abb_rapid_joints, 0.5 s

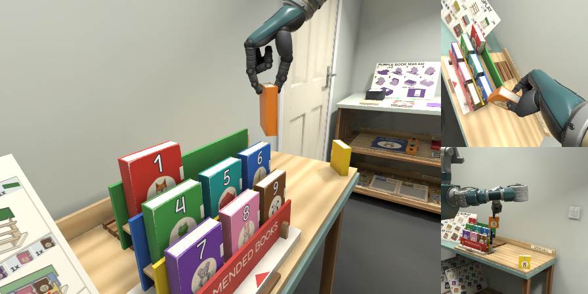R joints 107 60 -103 131 74 -58 43, 447 -92 317, -2 -1 -100, 83 56 -2, 8, tips 15 30 124, 16 62 125, 6 44 63, -10 41 57, -21 41 52. Torso joints 785. Base. Camera 219 344 373, 59 -74 -34, -79 -61 -5
MoveAbsJ [106.9,59.8,-102.8,131.0,73.5,-58.2,43.5], vmax, fine, tool0;
g_MoveTo 8.4;
Set_thumb [15.1,29.6,124.4];
Set_index [15.6,61.6,125.3];
Set_middle [6.5,44.4,63.0];
Set_ring [-10.1,41.3,57.0];
Set_little [-21.4,40.9,51.6];
Set_torso [784.7];
Set_base [0.0,0.0,0.0];

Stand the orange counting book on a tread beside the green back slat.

MoveAbsJ [108.9,27.2,-99.8,123.4,65.7,-81.9,94.6], vmax, fine, tool0;
g_MoveTo 0.0;
Set_thumb [16.1,41.3,121.4];
Set_index [17.7,50.1,122.3];
Set_middle [6.4,44.5,62.9];
Set_ring [-10.4,41.5,56.9];
Set_little [-21.3,41.8,50.7];
Set_torso [786.4];
Set_base [0.0,0.1,0.0];
